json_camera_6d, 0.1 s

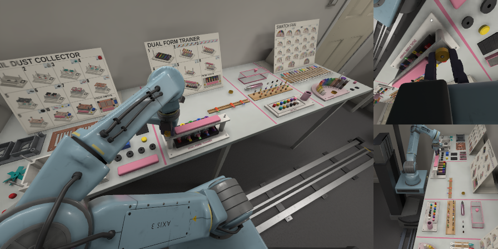R -57 28 495, -1 67 75, -99 -13 10, 24. Base. Camera 502, 0 -66 -75
{"arm": {"position": [-0.057, 0.028, 0.495], "rotation": [-0.164, 0.734, -0.659, -0.986, -0.130, 0.101], "gripper": 0.024}, "base": [0.000, 0.000, 0.000]}

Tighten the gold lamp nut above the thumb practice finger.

{"arm": {"position": [-0.058, 0.032, 0.492], "rotation": [-0.552, 0.622, -0.555, -0.834, -0.414, 0.364], "gripper": 0.014}, "base": [0.000, 0.000, 0.000]}
